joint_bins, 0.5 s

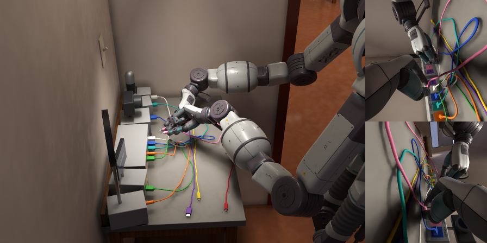R joints 30 27 -20 72 99 -59 -133, 738 -185 17, 68 36 -64, -28 93 23, 4, tips 17 42 152, 23 77 155, 9 55 93. L joints 33 18 -56 99 -22 -48 -7, 694 -64 85, 78 32 -53, -44 89 -11, 0, tips 19 -44 153, 24 -70 155, 9 -55 83. Torso joints 564. Base. Camera 327 1274 1084, 19 -80 -57, -98 -21 -4

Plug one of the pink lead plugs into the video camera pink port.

129 128 128 127 128 127 128 0 128 133 128 129 122 127 128 128 128 128 128 128 128 128 128 128 0 128 128 128 128 128 128 128 128 128 128 128 128 128
